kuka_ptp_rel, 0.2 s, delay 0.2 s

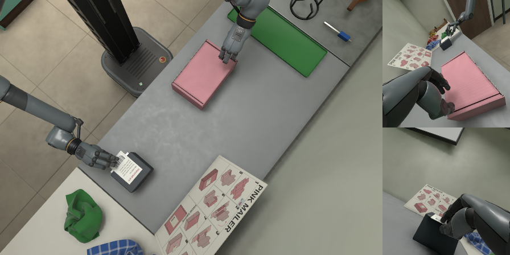R joints 10 75 -65 79 73 55 14, 525 -491 79, 75 28 -60, 63 0 78, 6, tips 17 36 124, 24 55 125, 6 62 125, -13 40 67. L joints 66 56 -77 91 107 -43 -42, 601 107 146, 1 -1 -100, -23 97 -1, 31, tips 17 -23 123, 26 -70 124, 6 -71 125, -13 -40 67. Torso joints 805. Base. Camera 755 -300 1011, -8 11 -99, 77 64 1

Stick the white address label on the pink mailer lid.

R: PTP_REL {A1 -0.02, A2 0.01, A3 -0.01, A4 -0.02, A5 -0.01, A6 0.05, A7 0.04}
R: GRIP(0.0)
R: SET_thumb({thumb_x 0.8, thumb_y 7.8, thumb_z -2.6})
R: SET_index({index_x -1.0, index_y -4.6, index_z -1.9})
R: SET_middle({middle_x 0.0, middle_y -3.3, middle_z -1.1})
R: SET_ring({ring_x 0.0, ring_y 0.0, ring_z -3.1})
L: PTP_REL {A1 0.03, A2 0.04, A3 -0.03, A4 0.11, A5 -0.07, A6 0.04, A7 0.10}
L: GRIP(30.9)
